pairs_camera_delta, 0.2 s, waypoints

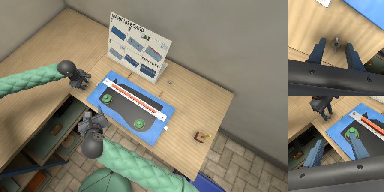R -249 74 638, -33 -50 80, 91 -40 13, 55. L -402 -73 891, 2 35 94, -27 90 -33, 44. Camera 820, -2 -35 -94

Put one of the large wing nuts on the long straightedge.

R: position x=+0 y=+0 z=+0 | L: position x=+0 y=+2 z=+6
